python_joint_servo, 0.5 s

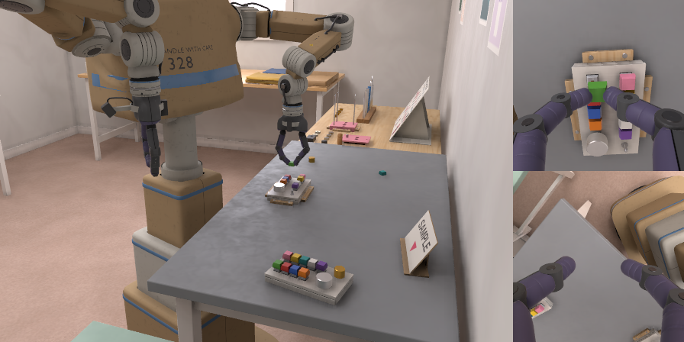R joints 124 52 -121 135 -74 12 17, 283 -320 1061, 0 0 -100, -88 47 0, 42, tips 0 -30 146, 0 29 146. L joints 88 31 -115 129 -71 -18 25, 253 227 919, 1 1 -100, 94 33 1, 9, tips 0 12 145, 0 -13 145. Torso joints 602. Base. Camera 1039 -880 1378, -60 72 -34, 77 64 -1
right.servo_j([2.169, 0.911, -2.111, 2.364, -1.284, 0.206, 0.304])
right.gripper.move(0.042)
right.move_thumb(0.000, -0.030, 0.146)
right.move_index(0.000, 0.029, 0.146)
left.servo_j([1.536, 0.543, -2.013, 2.257, -1.234, -0.320, 0.435])
left.gripper.move(0.009)
left.move_thumb(0.000, 0.012, 0.145)
left.move_index(0.000, -0.013, 0.145)
torso.move(0.602)
base.move(0.000, 0.000, 0.000)

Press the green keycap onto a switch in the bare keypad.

right.servo_j([2.170, 0.912, -2.110, 2.365, -1.285, 0.207, 0.303])
right.move_thumb(0.000, -0.029, 0.146)
right.move_index(0.000, 0.029, 0.147)
left.servo_j([1.521, 0.512, -2.007, 2.255, -1.236, -0.323, 0.472])
left.gripper.move(0.000)
left.move_thumb(0.000, -0.014, 0.130)
left.move_index(0.000, 0.024, 0.121)
